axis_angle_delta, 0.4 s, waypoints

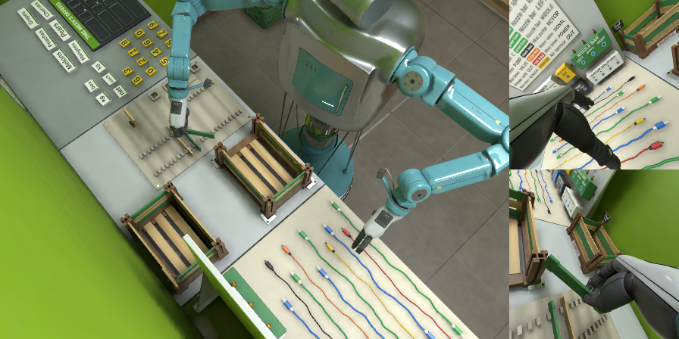R 485 -276 164, -2 1 -100, 90 44 -1, 1, tips 15 38 124, 24 54 125, 7 55 125. L 407 389 219, 0 0 -100, -100 0 0, 96, tips 15 12 123, 21 -106 124, 4 -106 125. Base. Camera 868 335 1476, -30 -24 -92, -64 77 0

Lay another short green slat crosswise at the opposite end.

right position: -4.7 6.3 2.4; rotation: 0.04 0.03 1.00 26.7; gripper: 0.0; thumb: 0.2 1.4 -0.5; index: -0.2 -0.9 -0.3; middle: -0.1 -0.6 -0.3
left position: 0.0 0.0 0.0
